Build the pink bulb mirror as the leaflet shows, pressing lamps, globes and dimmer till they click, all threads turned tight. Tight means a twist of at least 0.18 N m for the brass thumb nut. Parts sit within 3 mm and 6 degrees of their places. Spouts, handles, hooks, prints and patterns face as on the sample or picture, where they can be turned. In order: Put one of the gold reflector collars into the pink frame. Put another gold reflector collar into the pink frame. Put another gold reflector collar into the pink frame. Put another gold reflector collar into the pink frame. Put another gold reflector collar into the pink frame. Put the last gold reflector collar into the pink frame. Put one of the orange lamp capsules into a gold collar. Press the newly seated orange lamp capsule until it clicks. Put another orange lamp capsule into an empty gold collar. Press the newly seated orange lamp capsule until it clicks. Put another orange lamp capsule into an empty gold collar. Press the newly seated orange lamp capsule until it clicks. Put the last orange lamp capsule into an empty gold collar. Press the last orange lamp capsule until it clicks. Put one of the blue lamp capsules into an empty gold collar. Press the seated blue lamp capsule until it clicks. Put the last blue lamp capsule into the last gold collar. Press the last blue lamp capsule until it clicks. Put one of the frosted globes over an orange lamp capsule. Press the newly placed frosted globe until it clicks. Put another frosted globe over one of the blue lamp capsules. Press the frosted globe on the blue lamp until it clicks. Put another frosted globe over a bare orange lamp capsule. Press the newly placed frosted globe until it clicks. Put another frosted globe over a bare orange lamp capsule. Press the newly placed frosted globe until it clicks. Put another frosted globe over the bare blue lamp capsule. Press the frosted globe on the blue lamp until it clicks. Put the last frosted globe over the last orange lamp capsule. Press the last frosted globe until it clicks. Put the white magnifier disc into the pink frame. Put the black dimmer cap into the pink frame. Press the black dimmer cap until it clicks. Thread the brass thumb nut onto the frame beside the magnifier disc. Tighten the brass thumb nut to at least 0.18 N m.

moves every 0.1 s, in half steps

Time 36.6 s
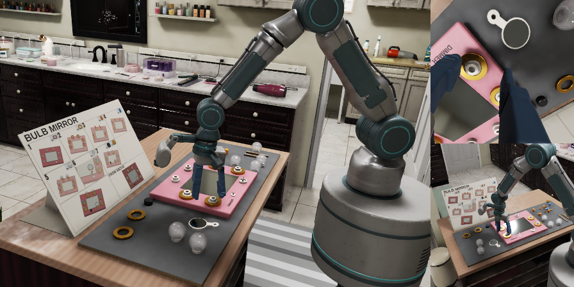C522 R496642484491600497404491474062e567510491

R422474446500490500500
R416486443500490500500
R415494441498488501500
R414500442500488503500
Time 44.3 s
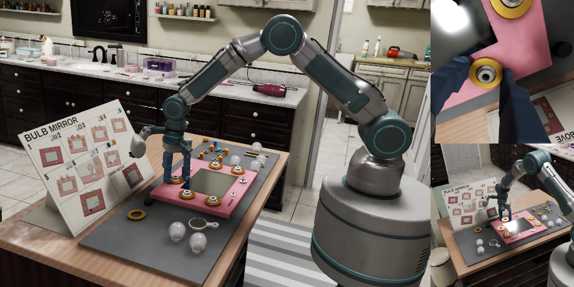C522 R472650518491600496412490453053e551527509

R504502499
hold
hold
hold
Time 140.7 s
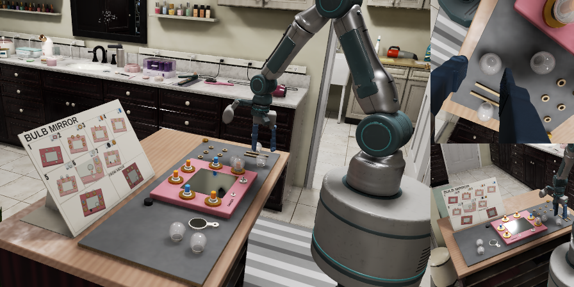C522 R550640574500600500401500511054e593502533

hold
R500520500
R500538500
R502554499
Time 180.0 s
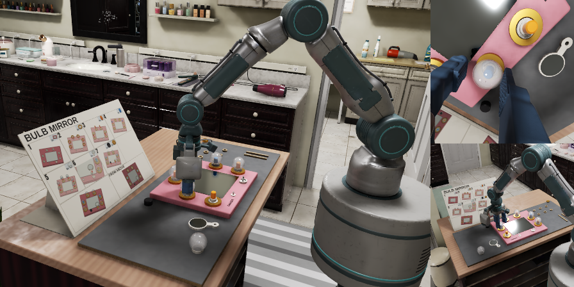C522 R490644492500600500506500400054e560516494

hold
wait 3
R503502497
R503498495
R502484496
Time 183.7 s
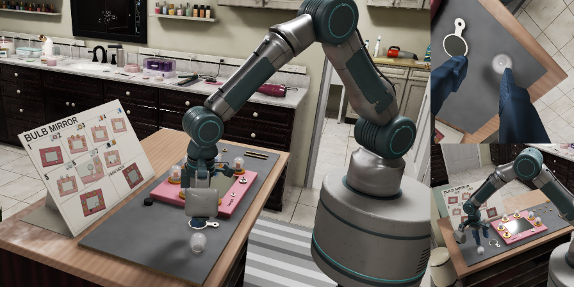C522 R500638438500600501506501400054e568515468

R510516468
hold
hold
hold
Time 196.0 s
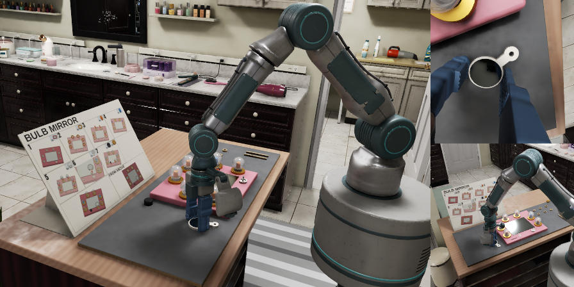C522 R503656463505600493554491416051e559519480

hold
R503502497500500500492
hold
hold
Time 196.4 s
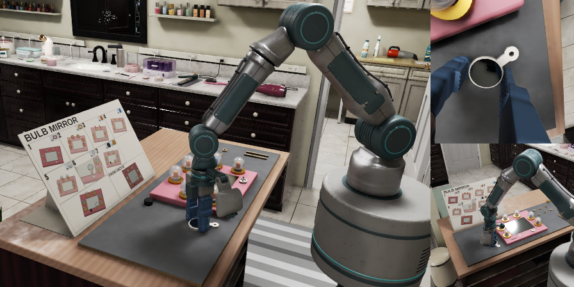C522 R503656462505600493554491416051e559519480

R503502500498500501504
hold
hold
R503504500500500500500
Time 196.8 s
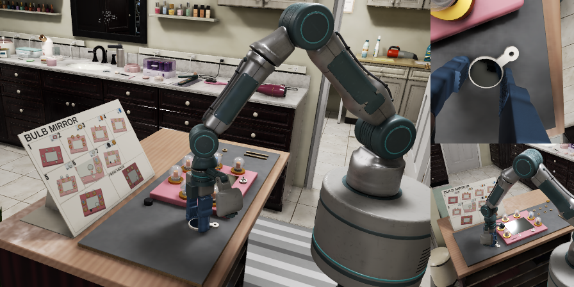C522 R503656462505600492554491416051e559519480

hold
hold
R503482500
R504456502
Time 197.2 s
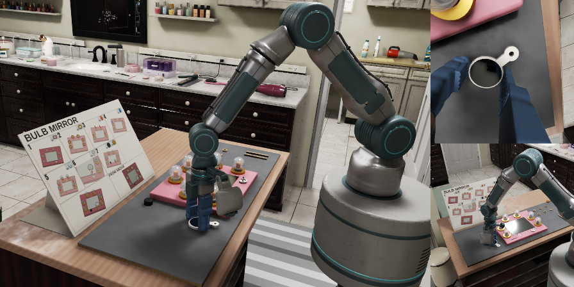C522 R503654462505600492554491416051e559519480

R507424508
R510408515500502500500
R515410532500504500500
R520424551502508499500
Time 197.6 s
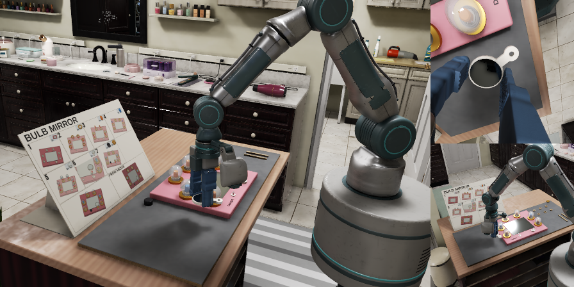C522 R505636467504600492552491415051e569509484

R526448573502512499500
R533468588502514499500
R535488596500514500500
R537500598500516500500
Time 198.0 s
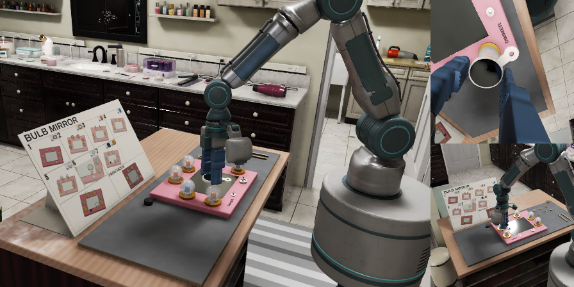C522 R512630485503600491543490410051e578502493

R538512599502516499500
R538520599502516499500
R537528598503514500500
R535532596503514500500
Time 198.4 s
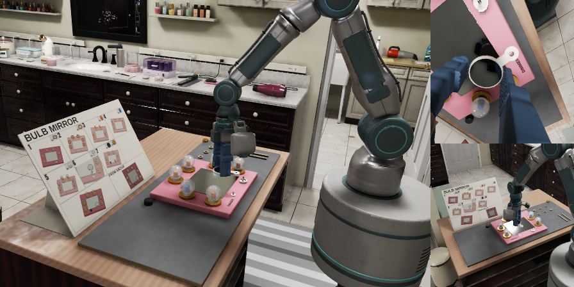C522 R519634505503600491533490406051e580501502

R534538595503514500500
R534544589502514499500
R527540572502512499500
R520532551501508502500
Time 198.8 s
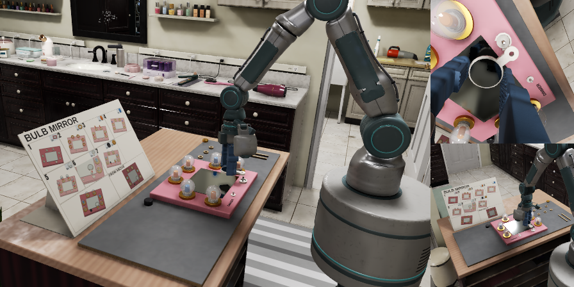C522 R524642522502599490524490403051e578503511

R512518526501504502500
hold
hold
hold
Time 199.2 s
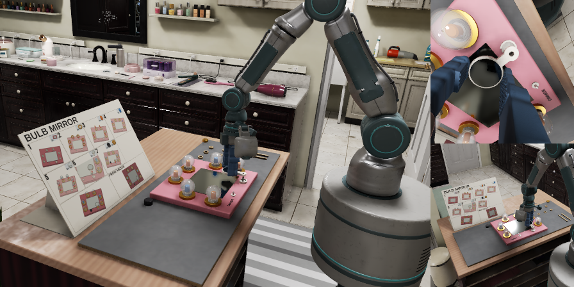C522 R525643524502600491523491403051e578504513

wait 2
R504504502
R504508502
R504510502
R503512500
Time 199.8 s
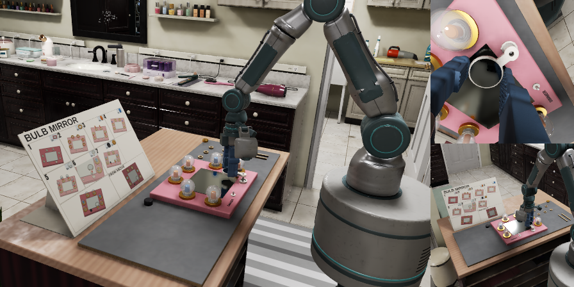C522 R526644524502600491523490403051e577504513

R503516500
R503522500
R503522500
R503520500
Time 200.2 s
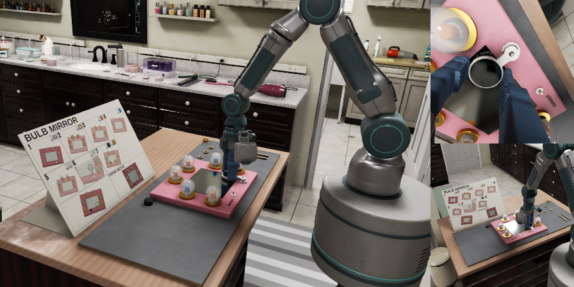C522 R526648524502600491523490403051e574506514

hold
hold
R502502499
hold
R503502500500500500510
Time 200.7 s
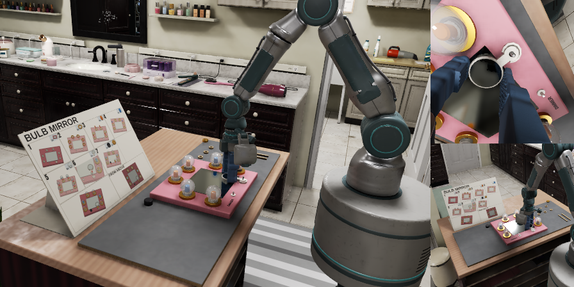C522 R526649524502600491523491403051e574507514

R503502500500500500508
hold
hold
hold
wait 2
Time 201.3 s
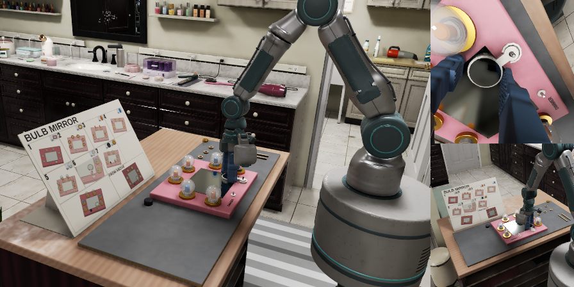C522 R526650524502600491523491403059e573507514

R500486494500498500500
R495468491500496500500
R483446486501492502500
R467434480501486502478
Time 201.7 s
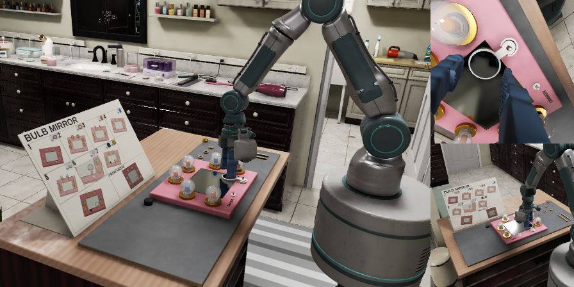C522 R524643523502600491526491404059e577504512

R448434471503478500500
R433446462503472500500
R423462456503468500500
R418474454501466502500
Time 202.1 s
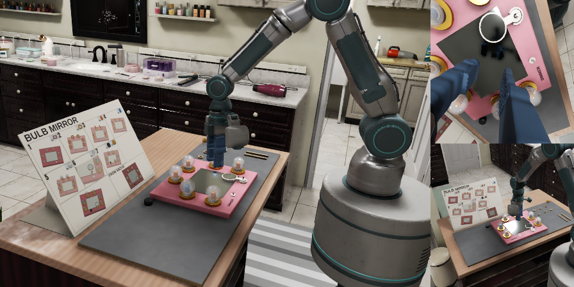C522 R510632516503600494543493410037e576504507

R416486454501464502500
R416494454501464502500
R416502454501464502500
R416508454501464504500
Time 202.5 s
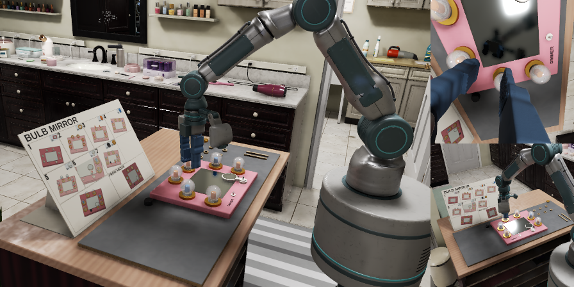C522 R492630506505600496565494424037e566511502

R417518453501464504500
R417524453501466504500
R418536454501466504500
R424542457501468504500
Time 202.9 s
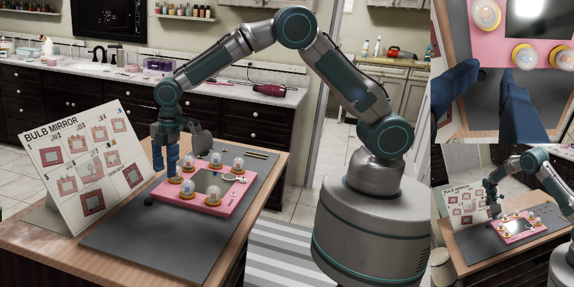C522 R474635496504600498582496443037e554523497

R442542466501476504500
R459534477500484503500
R481520490500490503500
R495508497
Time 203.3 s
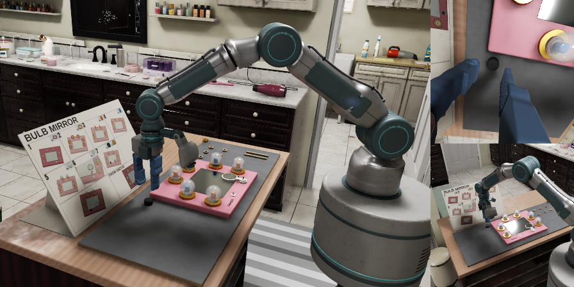C522 R464642491503600499589497455037e546532494

hold
hold
R503514500
R503528500
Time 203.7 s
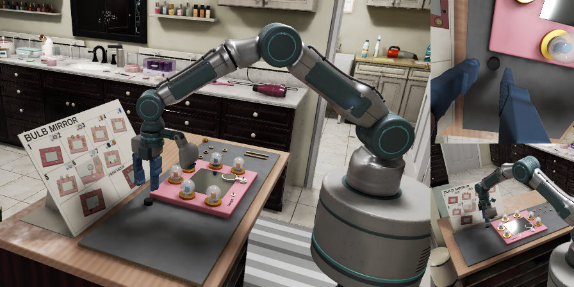C522 R464642491502600499590497456037e546533494

R503548500
R501556502
R501554502
R498540501
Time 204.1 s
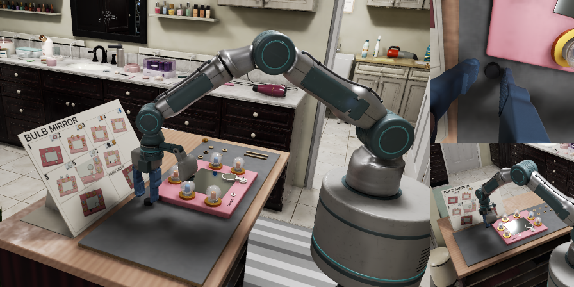C522 R464653491503600499589497455037e543538494

R500524500
R501512502
R501504502
hold
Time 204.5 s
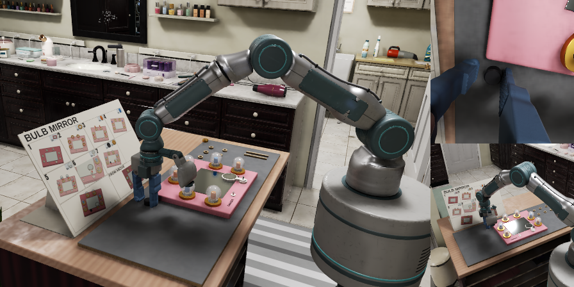C522 R464656491502600499589497455037e541540494

hold
R503500500500500500483
hold
hold
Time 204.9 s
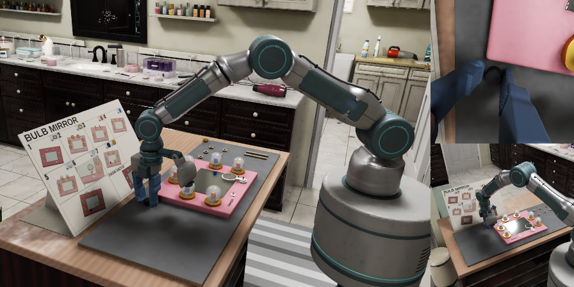C522 R463656491503600499589497455026e541540494

hold
hold
hold
R503500500498500501492
hold
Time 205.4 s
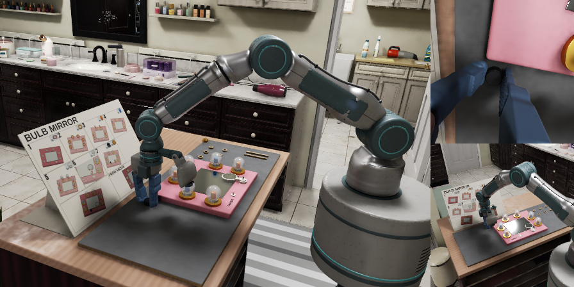C522 R463656491502600499589497455025e541540494

hold
hold
R504476499
R508450501
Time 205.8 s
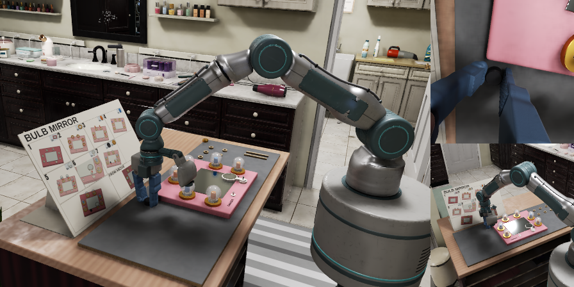C522 R463655492502600498589497455025e542539494

R521422503500496500500
R539410506502490499500
R563410512502484499500
R581424515500478500500
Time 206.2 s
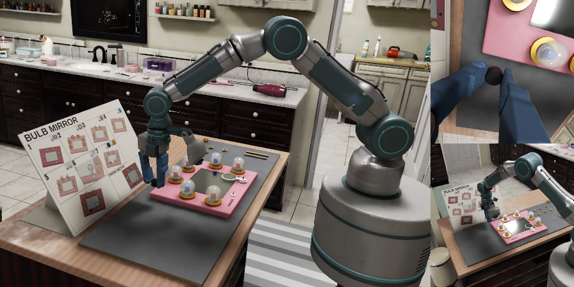C522 R471638493502600499592498461025e551525495

R597440517500476500500
R603452519502474499500
R609464520502472499500
R613474521500470497500
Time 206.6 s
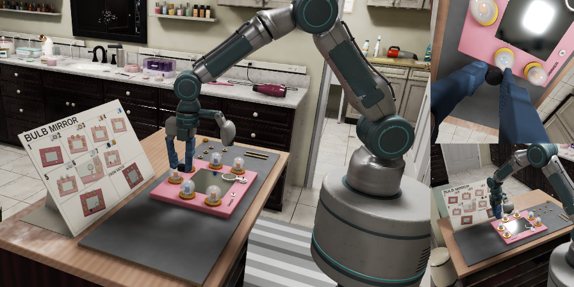C522 R491627496501600499598499479025e568509496

R616488522500470497500
R613502521500470497500
R609522520502472499500
R603540519502474499500
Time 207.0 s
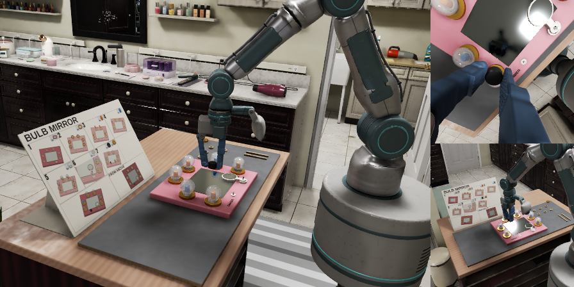C522 R514627501502600500600498500025e583499498

R587564515500478497500
R566580512500482497500
R543578508502488499500
R525562505
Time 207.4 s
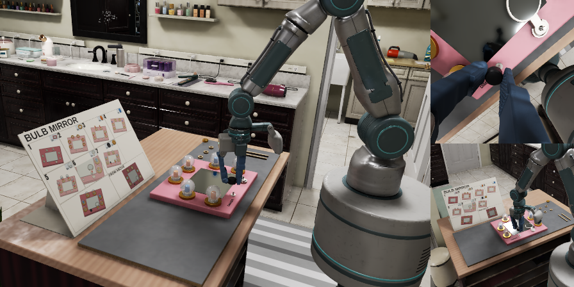C522 R528641503503600500599497514025e581500499

R514534501
R506512500
hold
hold
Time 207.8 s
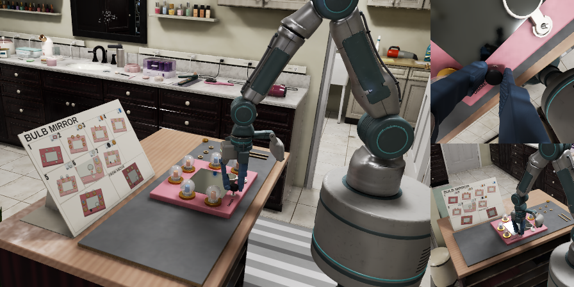C522 R530645504503600501599497514025e579502500

R500506500
R500512500
R502514499
R502512499498500501500
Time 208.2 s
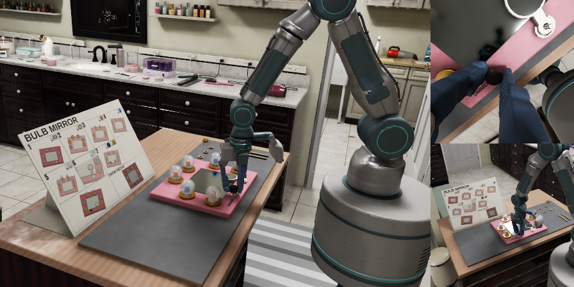C522 R529647503503600501599497514025e577503500

R503514500
R503516500
R503516500
hold
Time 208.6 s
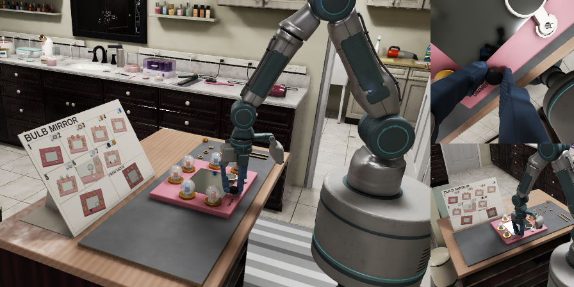C522 R529647503502600500599498514025e577503500

hold
R502498499
R503482500
R501486502
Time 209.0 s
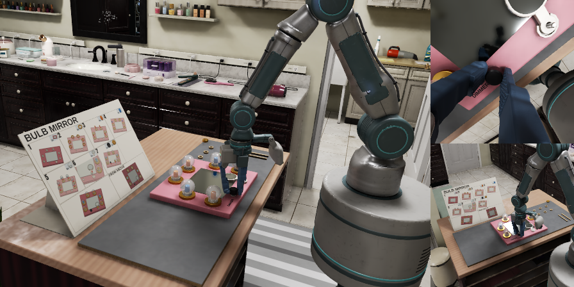C522 R529648503503600500599497514025e577503500

R501498502
R502508499
R502510499
R503512500
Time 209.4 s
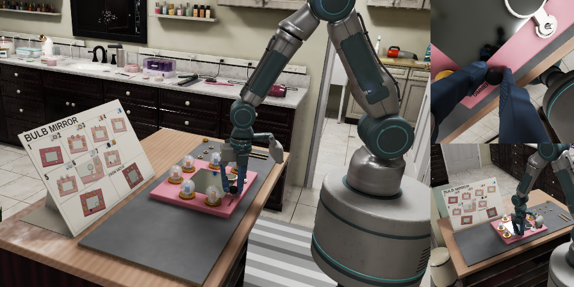C522 R529647504502600500599498514025e577503500

R503516500
hold
hold
R502506499
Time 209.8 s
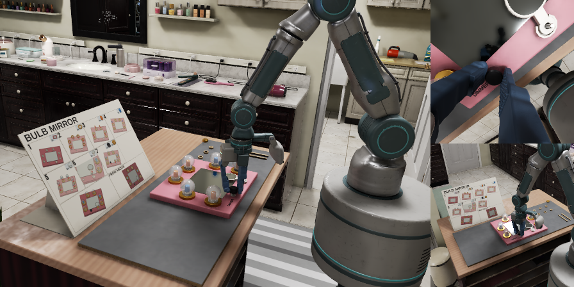C522 R529647504502600500599498514025e577503500

R502498499
hold
R503500500
R504506502
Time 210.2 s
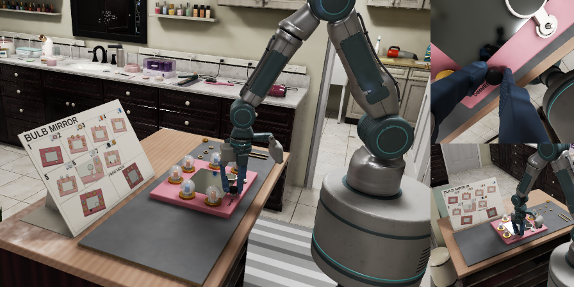C522 R529647503502600500599498514025e577503500

R503508500
R503514500
R503518500
hold
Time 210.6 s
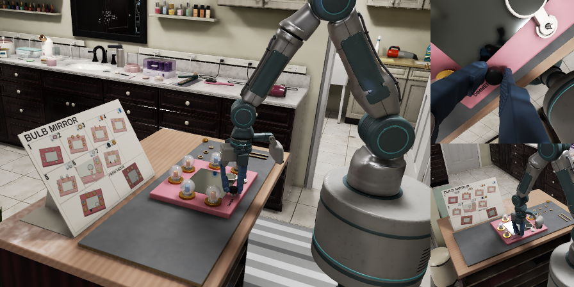C522 R529647503501600500599499514025e577503500

hold
R503506500
R503498500
hold
R506500500
